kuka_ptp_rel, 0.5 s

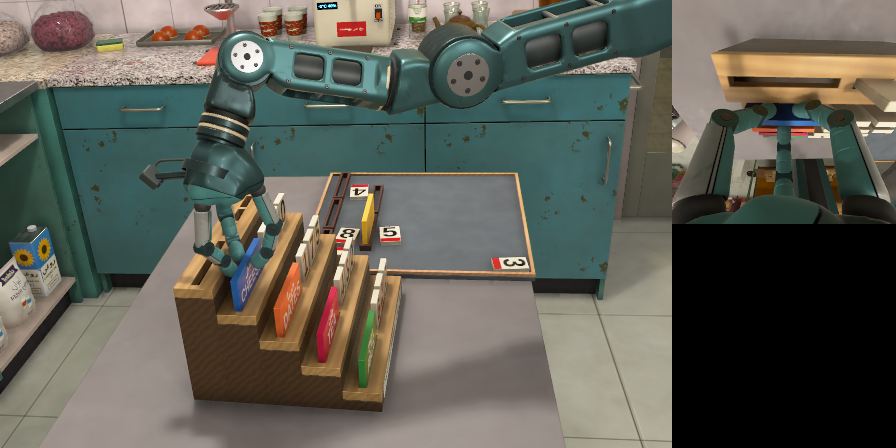R joints -29 72 32 28 -78 139, 605 353 181, -8 -2 -100, -30 -95 4, 24, tips 0 -20 153, 18 10 153, -17 10 152. Torso joints 683. Base. Camera 179 1066 644, 34 -82 -46, -93 -35 -6

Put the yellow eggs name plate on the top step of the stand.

PTP_REL {A1 -0.01, A2 0.37, A3 0.72, A4 -0.13, A5 -0.95, A6 0.52}
GRIP(23.8)
SET_index({index_x -4.3, index_y -1.7, index_z -1.5})
SET_torso({t1 49.1})
